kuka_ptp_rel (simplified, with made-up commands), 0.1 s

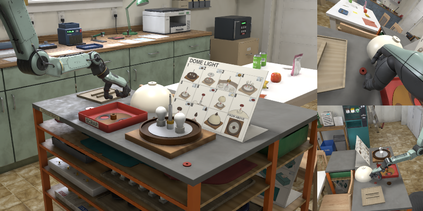R joints -40 11 77 -21 -55 53, 556 343 35, 1 18 -98, 100 -5 0, 23, tips 22 27 129, 22 85 130, 8 53 90, -13 48 80. Torso joints 836. Base. Camera 148 -1456 606, 32 90 -31, 94 -33 -1

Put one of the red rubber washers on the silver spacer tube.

PTP_REL {A1 -0.35, A2 0.52, A3 -1.49, A4 -0.47, A5 0.76, A6 0.82}
GRIP(23.6)
